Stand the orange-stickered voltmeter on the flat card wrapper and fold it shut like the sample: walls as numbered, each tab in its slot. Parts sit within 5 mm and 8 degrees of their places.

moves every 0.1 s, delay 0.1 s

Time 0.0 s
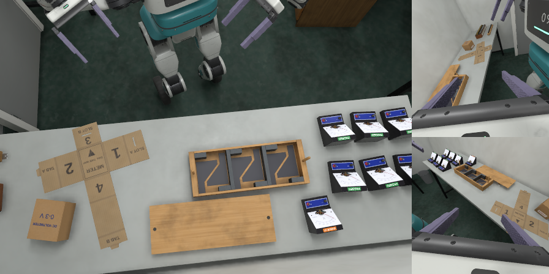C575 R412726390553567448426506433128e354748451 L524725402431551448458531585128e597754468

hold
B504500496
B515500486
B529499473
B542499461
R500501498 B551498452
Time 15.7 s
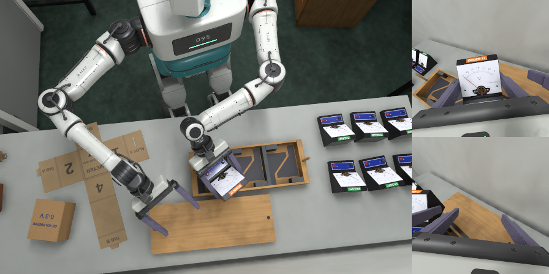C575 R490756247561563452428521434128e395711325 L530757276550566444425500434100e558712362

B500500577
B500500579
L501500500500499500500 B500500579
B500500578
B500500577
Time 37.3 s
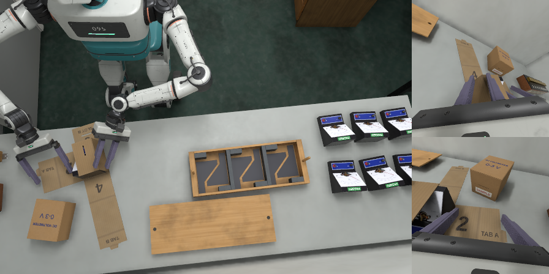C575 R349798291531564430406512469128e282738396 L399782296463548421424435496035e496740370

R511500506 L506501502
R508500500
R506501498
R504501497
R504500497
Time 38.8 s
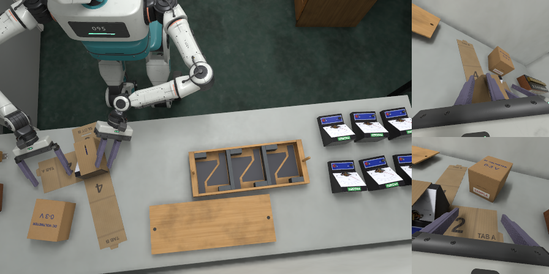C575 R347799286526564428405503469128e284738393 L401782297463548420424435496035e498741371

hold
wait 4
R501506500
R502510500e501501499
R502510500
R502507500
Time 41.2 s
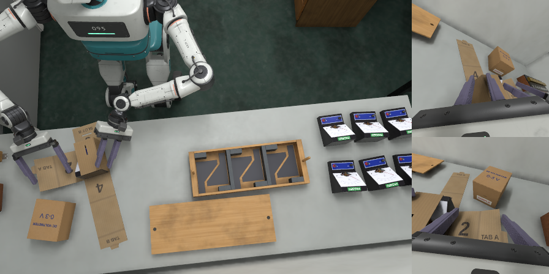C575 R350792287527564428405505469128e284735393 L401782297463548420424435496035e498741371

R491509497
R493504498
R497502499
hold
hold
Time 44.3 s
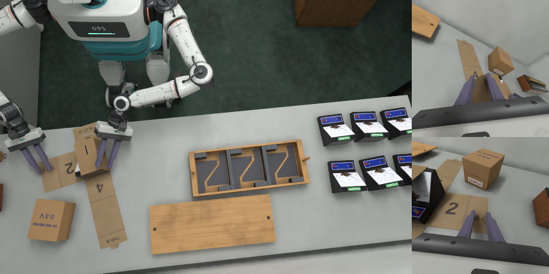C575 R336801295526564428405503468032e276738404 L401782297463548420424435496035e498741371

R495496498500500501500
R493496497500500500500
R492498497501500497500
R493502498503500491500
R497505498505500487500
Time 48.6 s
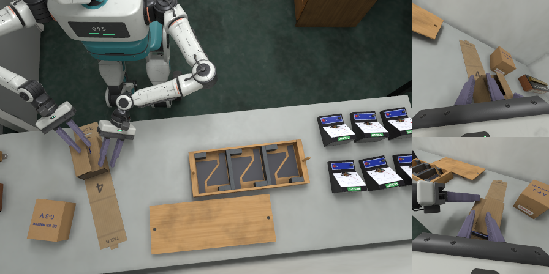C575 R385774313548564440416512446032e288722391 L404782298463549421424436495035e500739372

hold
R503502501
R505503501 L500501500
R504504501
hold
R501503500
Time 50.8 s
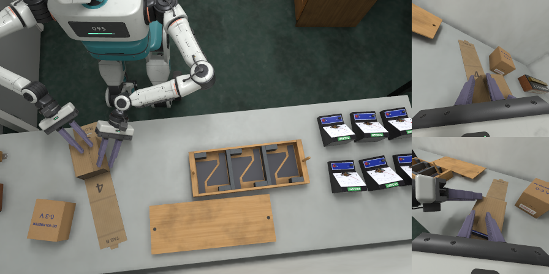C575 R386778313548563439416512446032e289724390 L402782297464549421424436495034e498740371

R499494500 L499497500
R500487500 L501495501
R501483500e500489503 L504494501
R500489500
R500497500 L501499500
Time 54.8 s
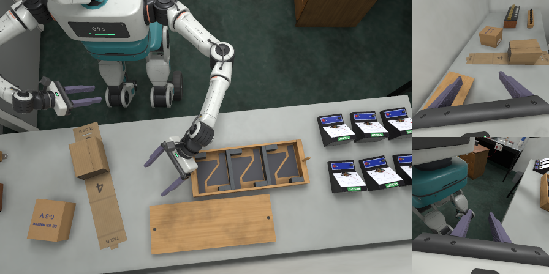C575 R391777370567564537553493416050e286737390 L455760281437564455447507585111e515730383

B529499471
L498502497 B543498457
B551498449
B553498447
L499500500 B549498451
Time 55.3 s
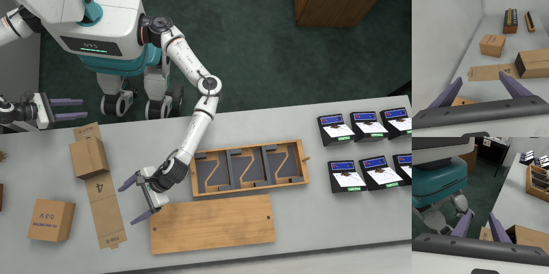C575 R375777350572564526539494408050e275737387 L424761252431564466461507592111e499730343

B539498460
L501499501500500500500 B524499475
B508500490
L503497502
hold
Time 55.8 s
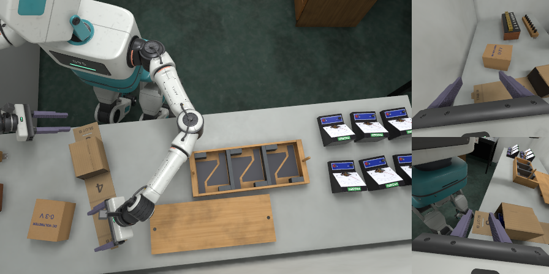C575 R366777341574564520531494405050e269737386 L406760239429564473469507595111e489730323

L500500500
hold
hold
R502502501499500500500 L499503499
R509515504492500497500 L492518494
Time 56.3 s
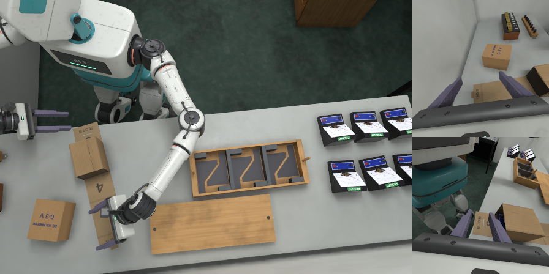C575 R367777341574564519531493405050e269737387 L406761239429564472469507595111e489730324

R516529507484500495500 L485533489
R519535508481500494500 L482541488
R520533508482500494500 L484542488
R516527507485500495500 L486543490
R511520505489500497500 L488544492
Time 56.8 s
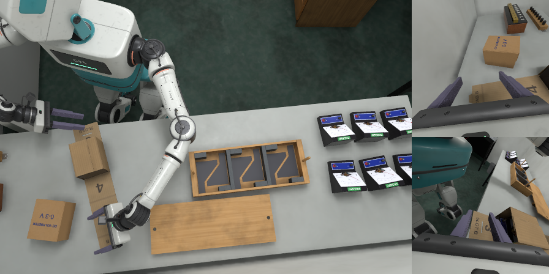C575 R376794345581559500529461413050e266747395 L398782233428564473470506595111e480740319

R506516502491500497500 L492544494
R502515499492501497500 L495543495
R501513495493501498500 L497530498
R503507491495500499500e502503496 L499515500
R503491490e502494492 L501508500
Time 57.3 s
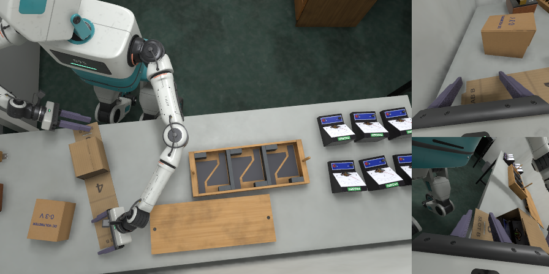C575 R378801344583555491526447419050e265752397 L395801231428564472469507595111e475749318

R501476490499500500500 L501507500
R500471489498500499500 L500507500
R499472486497501499500 L500507500
R496474481496507497500
R495477478496513496500
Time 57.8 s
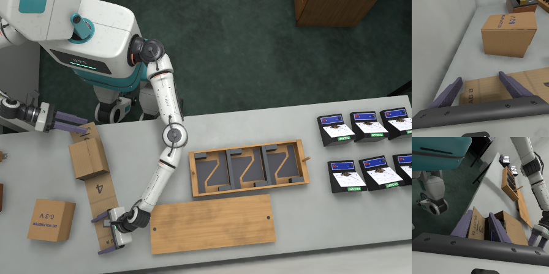C575 R378787337584552486522443420050e265747396 L395801231428563473469506595111e474750318

R494480477497515495500
R494484476498515494500
R495490476499515495500
R495494476499515496500e499487500
R494498479500516496500e499486500 Le501502501
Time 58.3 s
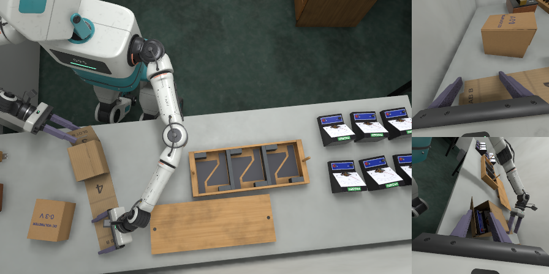C575 R375780324580544460494440420050e264743399 L395801231427563473469506595111e474750318

R494501483501516495500
R496505488502513495500
R499506493502511497500
R500507494502511498500
R499507494501510498500
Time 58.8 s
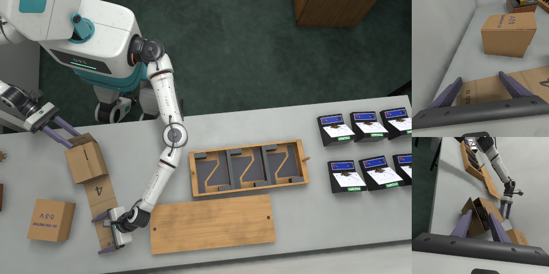C575 R374779320573539444473441424049e264744400 L395801231428563473469506595111e474750318

R499509495
R499511496
R499513496
R499512496
hold
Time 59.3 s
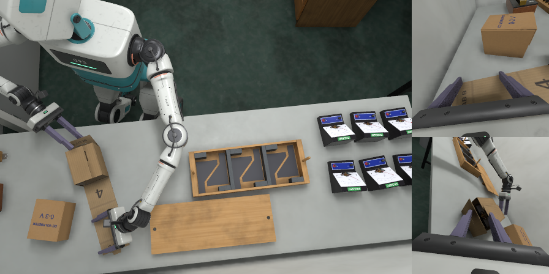C575 R374783319570538439467442426050e264752401 L395801231428563473469506595111e474750318

hold
hold
R499494497
R499487496
R498489493501499500500
R497496488501497500500
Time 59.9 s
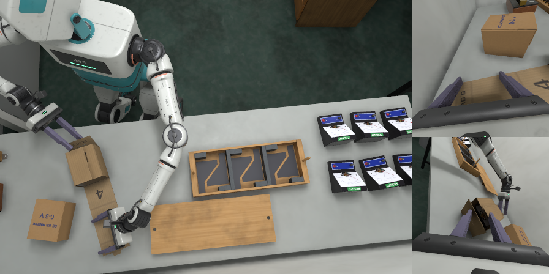C575 R374780318570538439467442426050e264750400 L395801231427563473469505595111e474750318

R496500485500497500500
R496501486500498500500
R497501492
hold
R499500499500500500500
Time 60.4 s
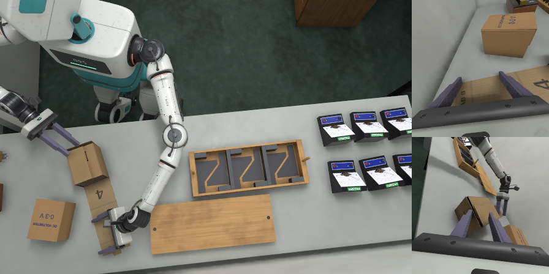C575 R372779313572539442470443424050e265744397 L395801231427563473469505595111e474750318

hold
hold
R500501499
R503501500
R516503502
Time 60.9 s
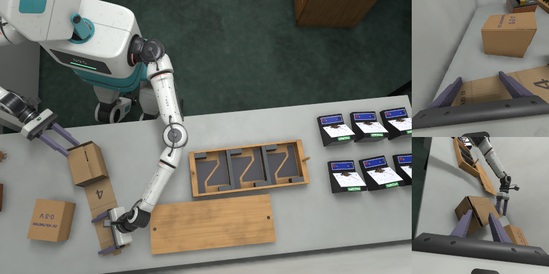C575 R373779313572538442470443424050e265744397 L395801231427563473469505595111e474750318

R527504504
R524504504500500500500
R514505503
R506506502
R502506500
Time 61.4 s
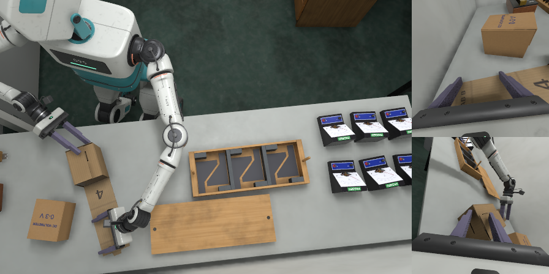C575 R382782315572538442470442424050e268753391 L395801231428563473469505595111e474750318

R500507500
R499508499
hold
R498505499
R497500498
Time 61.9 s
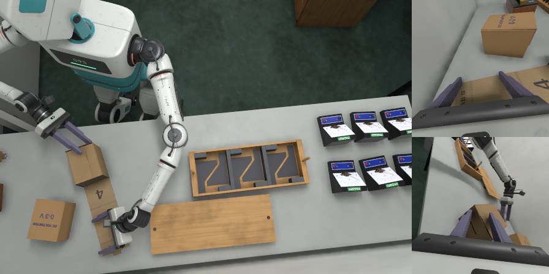C575 R383782315573537442470442425050e269755391 L395801231428563473469506595111e474750318

R494494497e497485500
R480493492501500501500
R469495488
R476497490
R491499495
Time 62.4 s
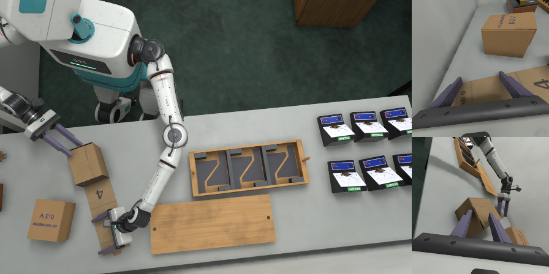C575 R373780311572539443471442424050e265743395 L395801231428563473469505595111e474750318

hold
hold
hold
R499503500
R499506501
R499508501
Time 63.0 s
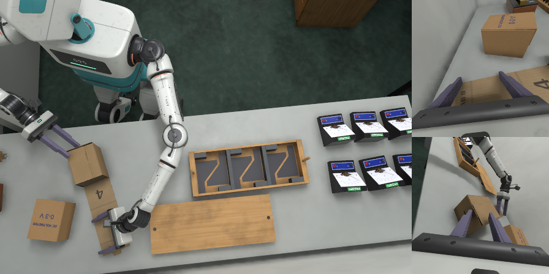C575 R372781311572539443471442424050e265743395 L395801231427563473469505595111e474750318

R500507500 L502505500
R500506499 L502499499
R500507499 L503493497
R500507499 L506493487499497499500
L509499478500495500500
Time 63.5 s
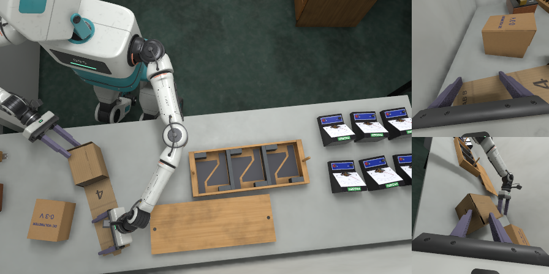C575 R372782312573537442470441425050e265745396 L396799229429564471467507594111e473749317

L506504483505496502500
L502507495509499503500
L500508500506500502500
L499507501
L499504502
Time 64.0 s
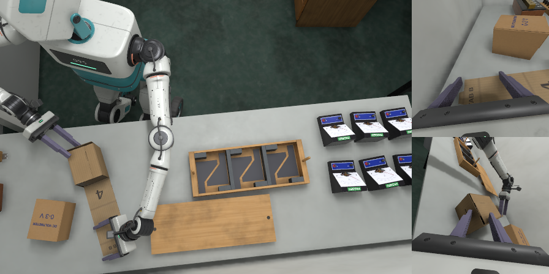C575 R372782312573537442470441425050e265745396 L398802225428564475465497594111e462750315

L499501503501500500500
L499494503503500501500
L500486501505500502500
L499478502505500502500
L497473504503500501500
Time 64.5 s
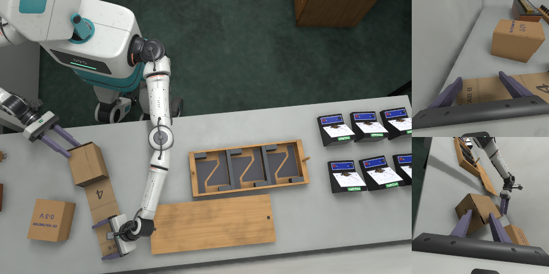C575 R372782312573537442470441425050e265745396 L398798226426564477464492593111e462749315

L496469507
L495469510499501499500
L495475512498501499500e527483504
L495484511497501499500
L498500504
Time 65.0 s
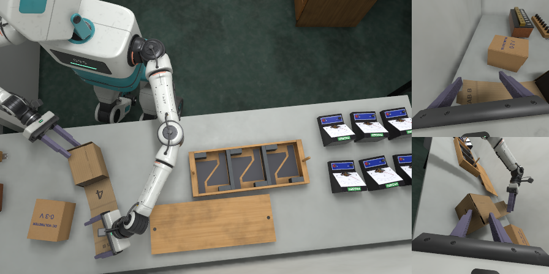C575 R372782312573537442470441425050e265746396 L396782230428564475464495593111e473739317

L501514496
L502525492
L503528490
L503521489
L503511490
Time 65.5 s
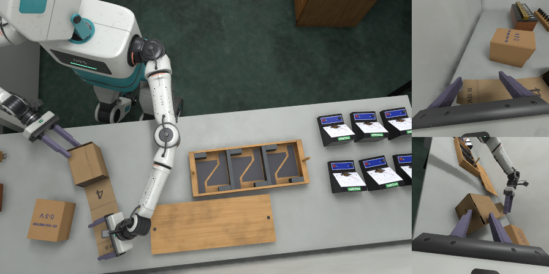C575 R372782312573537442470441425050e265746396 L398792226427564476465495594111e464745315

L502504494
hold
hold
L513505496499499499500
L525509494497499499500
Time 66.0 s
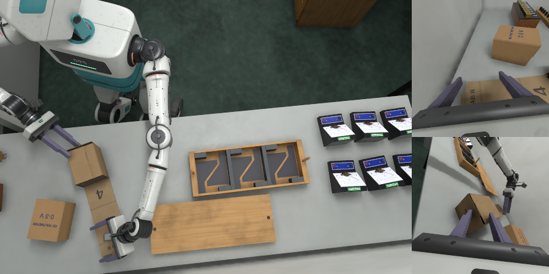C575 R372782312573537442470441425050e265746396 L400793224428564475465496593111e462746315

L525514498
L517517503
L510515504
L505511503501500500500
L500506504
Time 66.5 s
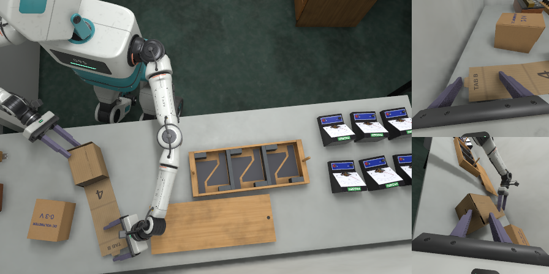C575 R372782312573537442470441425050e265746396 L409800225428564474464498593111e469749316

L497503505500500500500
L499502504497500499500
L500501502494500497500
L500499502493501497500
L499498502494501498500
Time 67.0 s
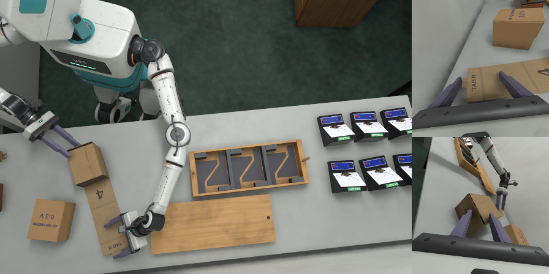C575 R372782312573537442470441425050e265746396 L408800227430564469464506593111e478749319

L498499503498500499500
L497501505501500500500
L497501507
L496502508502501501500
L496501507503501501500
